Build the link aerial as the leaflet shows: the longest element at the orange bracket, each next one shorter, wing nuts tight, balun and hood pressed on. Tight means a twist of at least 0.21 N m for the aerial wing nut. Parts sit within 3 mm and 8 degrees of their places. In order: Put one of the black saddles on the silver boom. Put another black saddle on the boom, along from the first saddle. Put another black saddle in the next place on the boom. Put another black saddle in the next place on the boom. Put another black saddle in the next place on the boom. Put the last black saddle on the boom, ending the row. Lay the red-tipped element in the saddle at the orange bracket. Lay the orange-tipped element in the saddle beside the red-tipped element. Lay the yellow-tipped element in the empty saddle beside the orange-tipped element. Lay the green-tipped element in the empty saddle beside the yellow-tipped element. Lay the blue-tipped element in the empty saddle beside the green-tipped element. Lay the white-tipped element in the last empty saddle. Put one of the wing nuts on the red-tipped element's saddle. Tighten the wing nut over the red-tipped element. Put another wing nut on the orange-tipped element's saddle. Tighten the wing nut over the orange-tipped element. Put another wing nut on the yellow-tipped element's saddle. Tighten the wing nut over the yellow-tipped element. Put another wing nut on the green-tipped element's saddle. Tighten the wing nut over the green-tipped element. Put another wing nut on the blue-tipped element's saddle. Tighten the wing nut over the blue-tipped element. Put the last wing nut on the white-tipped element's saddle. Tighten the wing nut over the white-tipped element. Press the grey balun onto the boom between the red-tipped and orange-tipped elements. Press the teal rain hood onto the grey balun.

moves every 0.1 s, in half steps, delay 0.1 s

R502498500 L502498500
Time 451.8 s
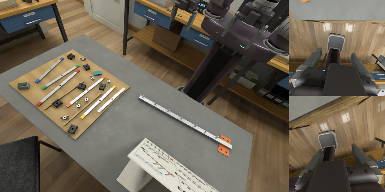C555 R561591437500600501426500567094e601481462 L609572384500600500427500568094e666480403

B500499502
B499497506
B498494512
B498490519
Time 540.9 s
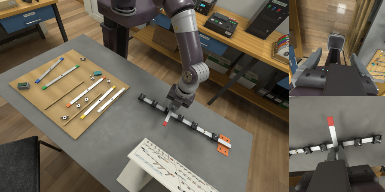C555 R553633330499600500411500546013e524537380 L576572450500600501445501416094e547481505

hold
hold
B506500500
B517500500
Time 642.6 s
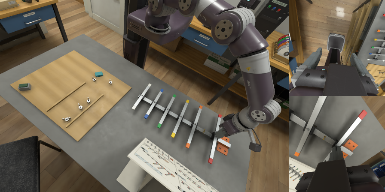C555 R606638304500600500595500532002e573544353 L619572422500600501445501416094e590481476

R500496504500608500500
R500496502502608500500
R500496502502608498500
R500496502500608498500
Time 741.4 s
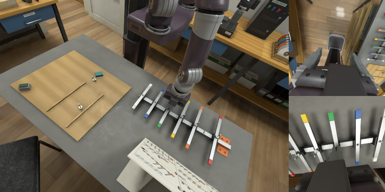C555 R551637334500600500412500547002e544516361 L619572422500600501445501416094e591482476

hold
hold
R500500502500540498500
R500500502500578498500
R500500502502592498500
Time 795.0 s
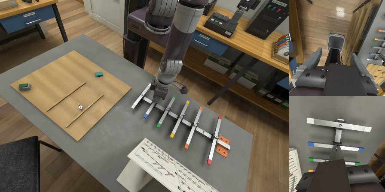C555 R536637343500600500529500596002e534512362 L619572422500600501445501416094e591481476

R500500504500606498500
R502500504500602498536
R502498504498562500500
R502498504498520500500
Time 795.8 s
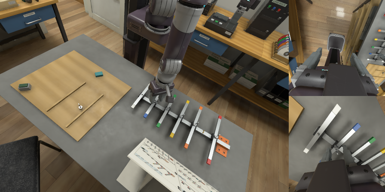C555 R536638343500600500591500540038e534513362 L619572422500600501445501416094e591481476

R500498502500396500500
R500498504500394500500
R500498504498394500500
R500498502498392500500
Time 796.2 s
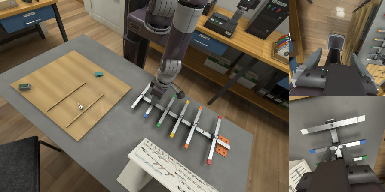C555 R536638343500600500551500586038e534513362 L619572422500600501445501416094e591481476

R500498502500392502500
R500498504500392502500
R500498502500392500500
R500498502500394500500
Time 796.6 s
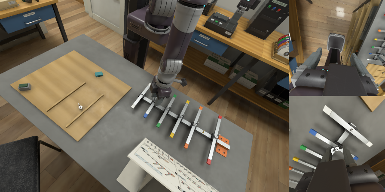C555 R536638343500600500462500592038e534513363 L619572422500600501445501416094e591481476

R500498504500394500500
R500498504500392500500
R500498502498392502500
R500498500498392502500
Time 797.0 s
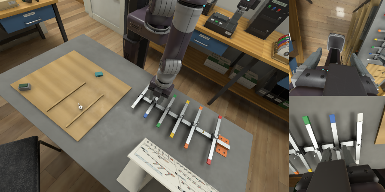C555 R536638343500600500407500536038e534513363 L619572422500600501445501416094e591481476

R500498502500394500500
R500498502500392500500
R500498502500392502500
R500498504500394502500
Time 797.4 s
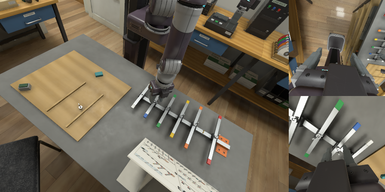C555 R536638343500600500410500456038e534513363 L619572422500600501445501416094e591481476

R500498504500394500500
R500498502498392500500
R500498502498392500500
R500498502500394502500
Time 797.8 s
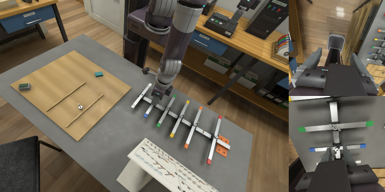C555 R536638343500600500470500405038e534513363 L619572422500600501445501416094e591481476

R500498502500394502500
R500498504498392500500
R500498504498392500500
R498496502500394502500
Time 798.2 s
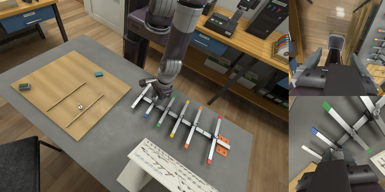C555 R536638343500600500549500413038e534513363 L619572422500600501445501416094e591481476

R500496502500392502500
R500498502500400500500
R500500504500440500500
R500498502498480500500
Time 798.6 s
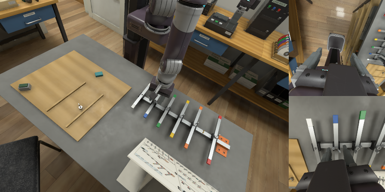C555 R536638343500600500597500475038e534513363 L619572422500600501445501416094e591481476

hold
R500498504500500500462
R500498504
hold
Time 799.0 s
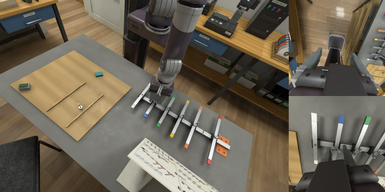C555 R536638343500600500599500484033e534513363 L619572422500600501445501416094e591481476

hold
hold
hold
R500498502500546498500
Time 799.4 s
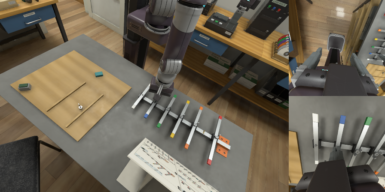C555 R536638343500600500599500484002e534513363 L619572422500600501445501416094e591481476

R500498502500592498500
R500498502500608500500
R500498502500608500500
R500498502500608498500
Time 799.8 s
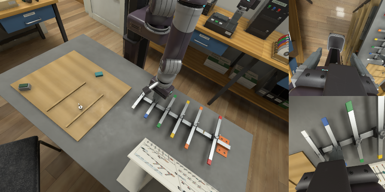C555 R536638343500600500569500427002e534513363 L619572422500600501445501416094e591481476

R500498502500606498500
R500498502500608498500
R500498504500608498500
R500498504500608498500
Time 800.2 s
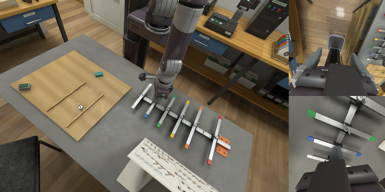C555 R536638343499600499494499400002e534513362 L619572422500600501445501416094e591481476

R500498504500608498500
R500498502500608498500
R500498504500608498500
R500498504498608498500
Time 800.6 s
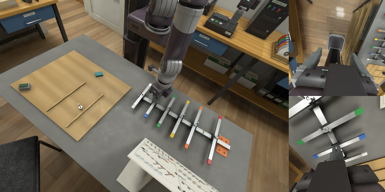C555 R536638343499600500430500429002e534513362 L619572422500600501445501416094e591481476

R502498504498608498500
R502498504498608498500
R500498502500608498500
R500498500500608498500
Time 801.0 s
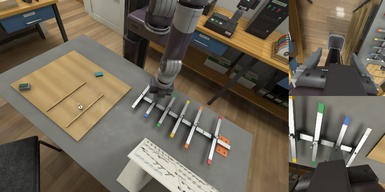C555 R536638343500600500401500512002e534513362 L619572422500600501445501416094e591481476

R500498502498608500500
R502498502498608500500
R502498502500608500500
R502498500500608500500
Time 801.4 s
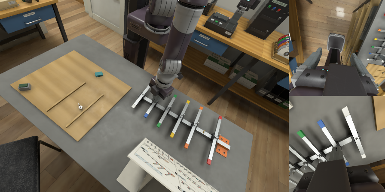C555 R536638343500600500442500581002e534513362 L619572422500600501445501416094e591481476

R500498500498606500500
R500498500498608498500
R500498500498608498500e498502506
R500498500500608500500
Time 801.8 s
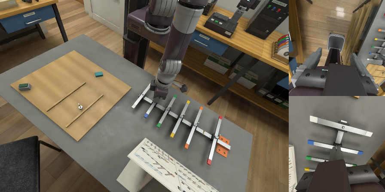C555 R536638343500600500509500600002e534513361 L619572422500600501445501416094e591481476

R502498502500606498500
R502498502498608498500
R500498502498602500536
R500498502498564500500
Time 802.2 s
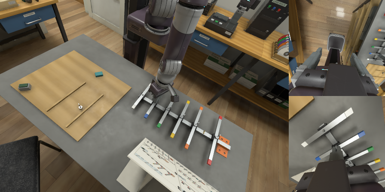C555 R536638343500600500579500562002e534513362 L619572422500600501445501416094e590482476

hold
hold
R500498502500492500500
R500498502500454500500
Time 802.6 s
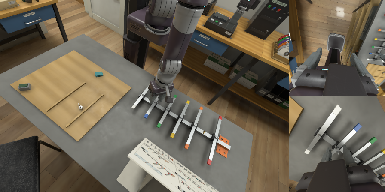C555 R536638343500600500593500538038e534513361 L619572422500600501445501416094e590482476

R500498502500414500500
R500498504500396500500
R500498504500392500500
R500498502498394500500
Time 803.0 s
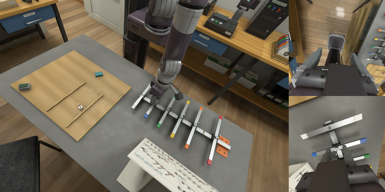C555 R536638343500600500552500585038e534513361 L619572422500600501445501416094e590482476

R500498502498392500500
R500498504500394502500
R502498504500394502500
R502498502500392500500
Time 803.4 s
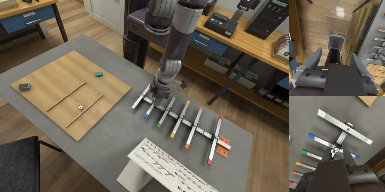C555 R536638343500600500474500596038e534513362 L619572422500600501445501416094e590482476

R500498502500392500500
R498498502500392500500
R500498504500392502500
R500496504500392502500
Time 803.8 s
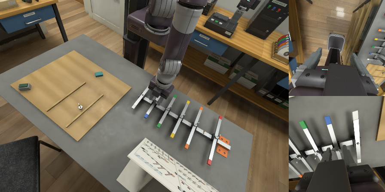C555 R536638343500600500411500546038e534513362 L619572422500600501445501416094e590482476

R500496502500392500500
R500498502500394500500
R500498502500394502500
R500498502500392502500
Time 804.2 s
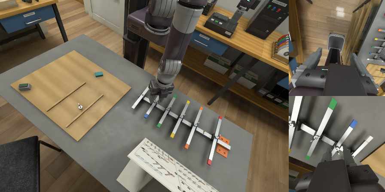C555 R536638343500600500406500467038e534513362 L619572422500600501445501416094e590482476

R500498502500392500500
R500498504500394500500
R500498504498394500500
R500498504498392500500
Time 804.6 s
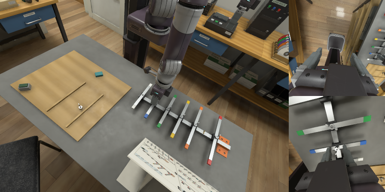C555 R536638343500600500459500409038e534513362 L619572422500600501445501416094e590482476

R500498502500392502500
R500498502500394502500
R500498502498392500500
R500498502498392500500
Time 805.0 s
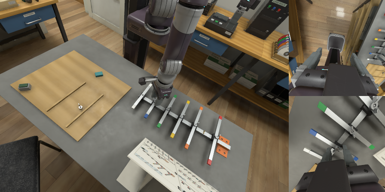C555 R536638343500600500539500408038e534513362 L619572422500600501445501416094e590482476

R500498502500392502500
R500498502500394502500
R500498502500402500500
R500496504500438500500
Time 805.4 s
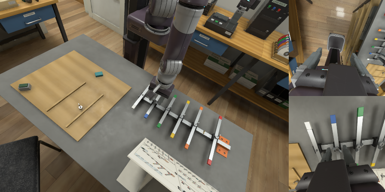C555 R536638343500600500594500465038e534513362 L619572422500600501445501416094e590482476

hold
R500498502
R500498502498500500462
hold
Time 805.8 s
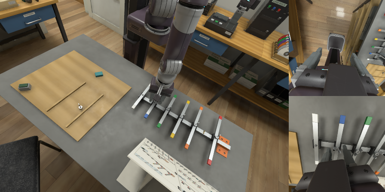C555 R536638343500600500598500483033e534513362 L619572422500600501445501416094e590482476

R500498502
hold
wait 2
R500502502500526498500
R500506502500570498500
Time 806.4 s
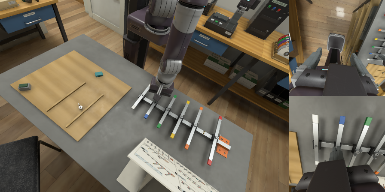C555 R536638343500600500599500483002e534513362 L619572422500600501445501416094e590482476

R500510502500600500500
R498512502502610500500
R498510504502612498500
R498512504500612498500
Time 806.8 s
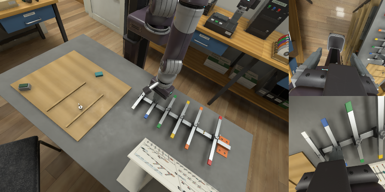C555 R536638343500600499568500427002e534513361 L619572422500600500445500416094e591482476

R498512506502612498500
R496512506502610498500
R496512506502612498500
R495512508502612496500
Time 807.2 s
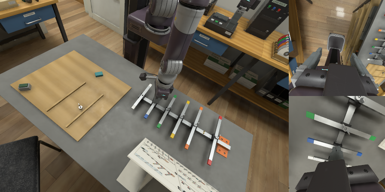C555 R536638343499600499491499400002e535513361 L620573422500600500445500416094e591482476

R497512508502612496500
R497512510502612498500
R497512510502610500500
R497510510502610498500
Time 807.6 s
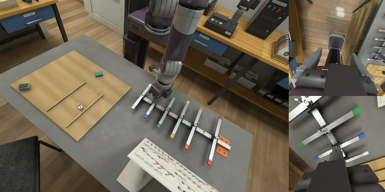C555 R536638342500600499420500441002e534513360 L619572422500600501445501416094e590482476

R499512510502612498500
R499512510502612498500
R501512510502600498500
R501510510502582500500
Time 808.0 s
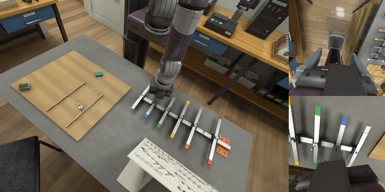C555 R535638342500600499402500519002e534513360 L619572422500600501445501416094e590482476

R501510510502568500500
R503512510502564498500
R503512508502564498500
R503510508502564498500
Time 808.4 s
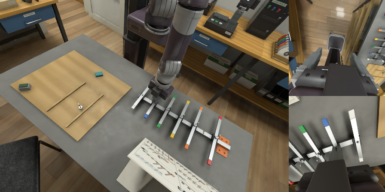C555 R535638342500600499426501568002e534512359 L619572422500600501445501416094e590482476

R503510508502552498500
hold
R503510506502510500500
hold
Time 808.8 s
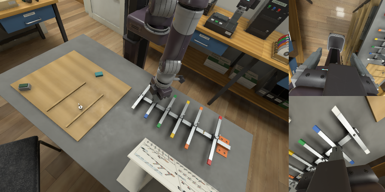C555 R535638343500600499452501588002e534512359 L619572422500600501445501416094e590482476

R503510506502504498500
hold
hold
hold
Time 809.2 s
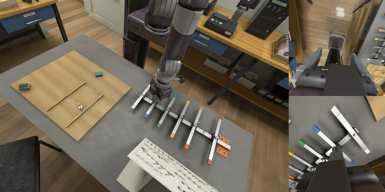C555 R535638343500600499453501588002e534512358 L619572422500600500445501416094e590482476

R503504506502502500500
R503500506502500500527
R504498504
hold
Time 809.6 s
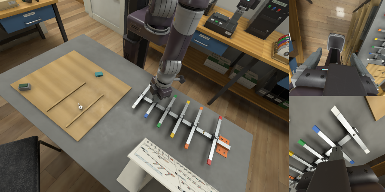C555 R535638343500600500453500588011e535512359 L619572422500600501445501416094e590482476

hold
R500494502500500500494
R496482502
R488470501500496500500
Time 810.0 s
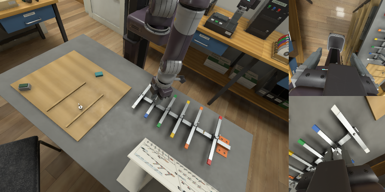C555 R536638343500600500453500588029e535512359 L619572422500600501445501416094e590482476

R460474497500482500500
R428486492500466500500
R407494488500452500500
R401496486500442500500
